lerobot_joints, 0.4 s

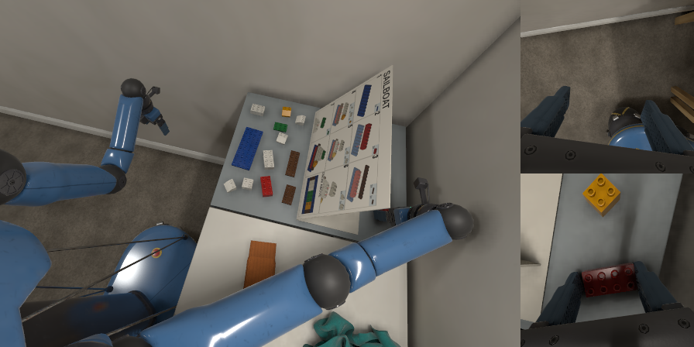R joints 23 70 27 19 -93 106, 743 -420 781, 19 26 -95, 79 -61 0, 69. L joints 35 16 96 1 -111 158, 449 472 599, 3 0 -100, 22 -98 1, 94. Torso joints 412. Base. Camera 296 -249 1512, 32 25 -91, 70 -71 5
{"right_j1.pos": 23.0, "right_j2.pos": 70.2, "right_j3.pos": 27.1, "right_j4.pos": 18.5, "right_j5.pos": -92.5, "right_j6.pos": 106.0, "right_grip.pos": 73, "left_j1.pos": 35.3, "left_j2.pos": 16.2, "left_j3.pos": 95.6, "left_j4.pos": 1.1, "left_j5.pos": -110.8, "left_j6.pos": 157.9, "left_grip.pos": 100, "t1.pos": 411.6, "forward.pos": 0.0, "left.pos": 0.0, "turn_left.pos": 0.0}

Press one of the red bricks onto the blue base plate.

{"right_j1.pos": 23.0, "right_j2.pos": 70.0, "right_j3.pos": 27.5, "right_j4.pos": 18.5, "right_j5.pos": -92.7, "right_j6.pos": 106.1, "right_grip.pos": 56, "left_j1.pos": 35.3, "left_j2.pos": 16.2, "left_j3.pos": 95.6, "left_j4.pos": 1.1, "left_j5.pos": -110.7, "left_j6.pos": 157.9, "left_grip.pos": 100, "t1.pos": 411.6, "forward.pos": 0.1, "left.pos": 0.0, "turn_left.pos": 0.0}
